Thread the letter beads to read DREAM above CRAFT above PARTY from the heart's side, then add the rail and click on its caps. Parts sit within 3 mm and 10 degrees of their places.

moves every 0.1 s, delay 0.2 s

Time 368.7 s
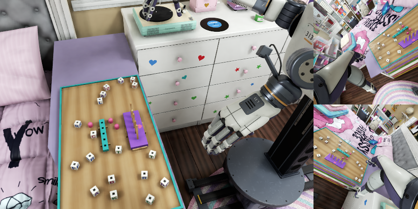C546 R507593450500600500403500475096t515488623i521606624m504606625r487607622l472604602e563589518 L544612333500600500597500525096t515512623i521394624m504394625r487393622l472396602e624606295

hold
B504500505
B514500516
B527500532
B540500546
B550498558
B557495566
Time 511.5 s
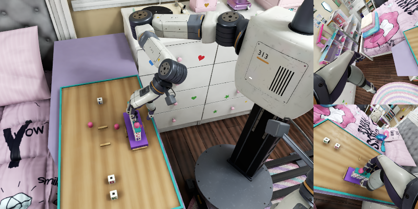C546 R488663391500600500400500491030t515524624i521569626m504569625r487569621l472571609e487613474 L544612276500600500577500564096t515512623i521394624m504394625r487393622l472396602e633606275

R452504525500512500500
R450514526500514500500
R453524524500515500500
R466538517500514501500e502508503
R480546510500513501500e498510493
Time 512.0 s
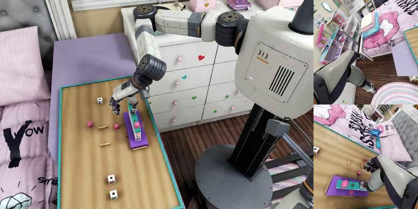C546 R466665402501600500400501508042t515518624i521575626m504575625r487576621l472578609e491613484 L544612276500600500577500563096t515512623i521394624m504394625r487393622l472396602e633606275

R492542504500511501500
R497531501500508501500
R500519500500504500500
R500510500
hold
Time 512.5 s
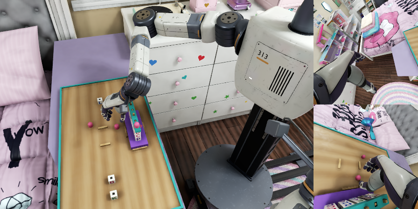C546 R459683406500600500404500526042t515518624i521575626m504575625r487576621l472578609e490618480 L544612276500600500577500564096t515512623i521394624m504394625r487393622l472396602e633606275

R501501500
hold
hold
hold
R500511500t500512500i500487500m500488500r500488500l500488500
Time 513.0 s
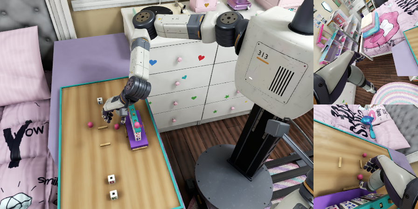C546 R459685406500600500404500527042t515518624i521575626m504575625r487576621l472578609e490618480 L544612276500600500577500563096t515512623i521394624m504394625r487393622l472396602e633606275

R501520500
R501522500t500512500i500487499m500487499r500488500l501488500
R500515500t500503500l501494500
R500508500t500503500i500497500m500496500r500495500l500496500
R500503500t500500499i500499500m500501500r500494500l500494500
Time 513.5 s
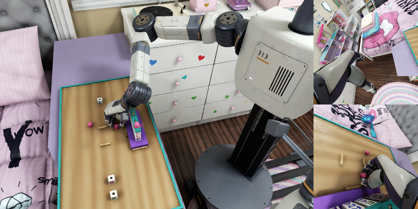C546 R459692406500600500404500527015t515530624i521561625m504561625r487563622l473564609e490621479 L544612276500600500577500563096t515512623i521394624m504394625r487393622l472396602e633606275

Rt501506498i500498499m501500500
Rt501511497i500495498m501498499
Rt501509497
R500498500t501506499m500497499r500499500
R500485500i499495499l500499500
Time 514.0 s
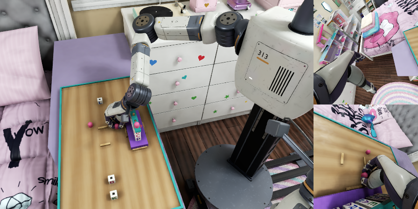C546 R459693406500600500404500527013t515533623i522560625m504561625r487557622l472558609e490621479 L544612276500600500577500563096t515512623i521394624m504394625r487393622l472396602e633606275

R500470500r500499500
R500455500t500507498m500497499r500499500
R503446500500499500500e500481507
R511444498500493501500e501478508
R522450497501486501500t501509498i500494498m500496499r500499500l500499500
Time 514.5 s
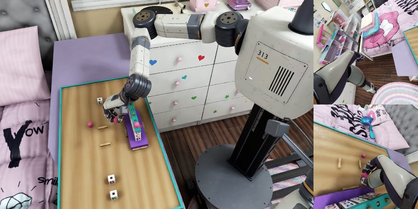C546 R459677406500600500404500526013t515532624i521560625m504561625r487555622l472557609e490616482 L544612276500600500577500563096t515512623i521394624m504394625r487393622l472396602e633606275

R536467495501482501500t501510497i500493498
R544484494500482501500t501511497
R539499494500484501500i499492498m500495498r500499500
R527506496500488500500
R514508497
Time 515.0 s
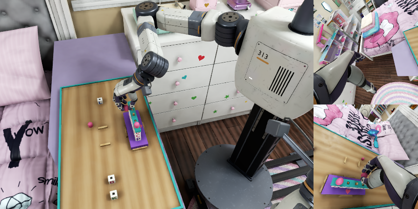C546 R475662403497600500400497500012t515532624i521559626m504561625r487554622l472556609e492611487 L544612276500600500577500563096t515512623i521394624m504394625r487393622l472396602e633606275

R505506499500498500500t500507498i500495498m501497499
hold
R500502500
hold
hold
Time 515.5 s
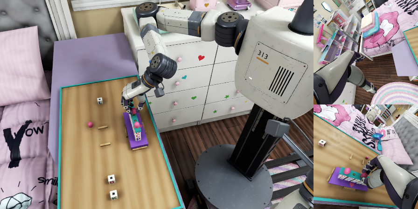C546 R479665403497600500400497494013t515532624i522559625m504560625r487554622l472556609e492612487 L544612276500600500577500563096t515512623i521394624m504394625r487393622l472396602e633606275

hold
R499501500
R499503499499500500500
R499504499
R500505500
R500505500
R500505500
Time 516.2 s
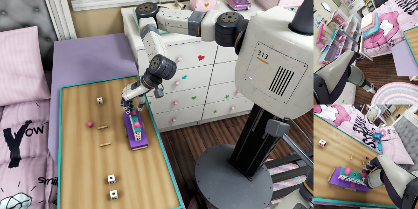C546 R479666402497600499400497494013t515532624i522559625m504560625r487554622l472556609e492612487 L544612276500600500577500563096t515512623i521394624m504394625r487393622l472396602e633606275

R500504500
hold
hold
hold
hold
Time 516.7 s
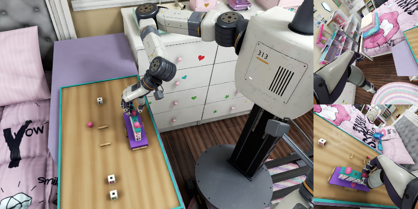C546 R479668402497600499400497494013t515532624i522559625m504560625r487554622l472556609e492613487 L544612276500600500577500563096t515512623i521394624m504394625r487393622l472396602e633606275

R500501500t501505499i499497499m500497499
Rt500501500i500499500m500499500
Rt500498500i500502500m500502500r500502500l500502500
R500499500t500496500i500504500m500504500r500504500l500504500
R500491500t500493500i500509500m500508500r500508499l499511500
R501482500m500507500r500512500l500510500
